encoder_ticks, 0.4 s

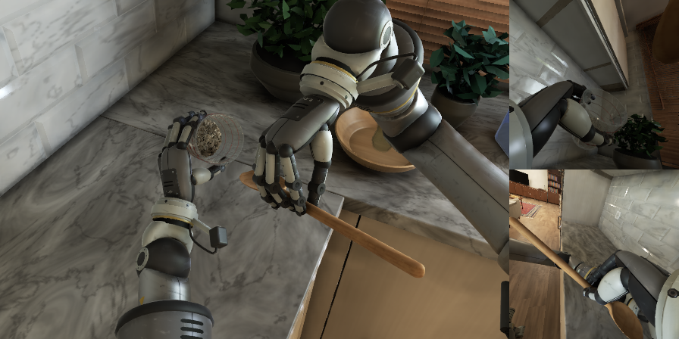R joints 119 44 -40 108 116 -86 26, 546 -82 306, -28 35 -89, 58 81 13, 5, tips 13 26 104, 17 44 106, 2 43 105, -12 56 103, -24 62 92. L joints 104 5 -72 67 30 26 84, 732 -228 220, -13 -99 -4, -57 11 -81, 68, tips 13 1 105, 18 -81 105, 4 -80 105, -10 -77 102, -23 -77 91. Torso joints 133. Camera 478 251 657, 26 -69 -67, -92 -40 5
3404,2552,1588,3275,3364,1072,2349,5,13,26,104,17,44,106,2,43,105,-12,56,103,-24,62,92,3228,2111,1227,2811,2389,2339,3000,68,13,1,105,18,-81,105,4,-80,105,-10,-77,102,-23,-77,91,133

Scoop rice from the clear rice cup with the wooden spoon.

3401,2544,1586,3225,3363,1052,2306,0,16,55,91,16,25,96,4,34,100,-11,56,103,-23,62,92,3237,2101,1237,2751,2344,2512,2971,54,13,-17,106,17,-69,106,4,-76,105,-10,-75,102,-23,-78,91,133
